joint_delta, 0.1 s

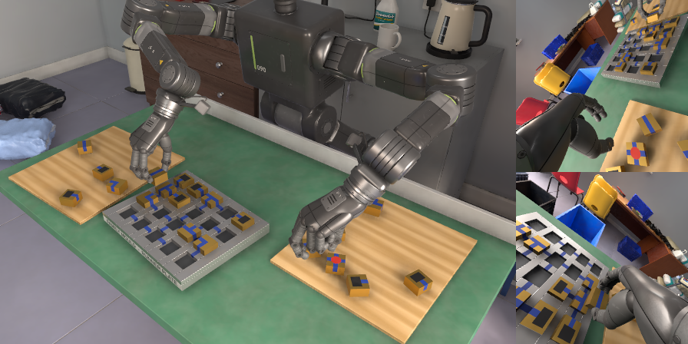R joints 115 3 -107 82 70 -70 86, 580 71 79, 0 0 -100, 100 -2 0, 30, tips 15 24 124, 23 69 125, 6 70 125, -10 43 56, -22 42 51. L joints -50 105 56 73 123 -60 -44, 531 510 95, 0 -1 -100, -84 54 -1, 39, tips 15 -20 125, 23 -73 126, 6 -74 125, -10 -40 66, -22 -39 59. Torso joints 183. Base. Camera 1071 874 704, -59 -57 -57, -69 72 0

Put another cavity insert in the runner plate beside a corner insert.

R448393565376466450475485t503526492i499487496m499487495r500500500l501499500 L469497514397566419335500t500500500i501500500m500500500r500500500l500500500 B500500500
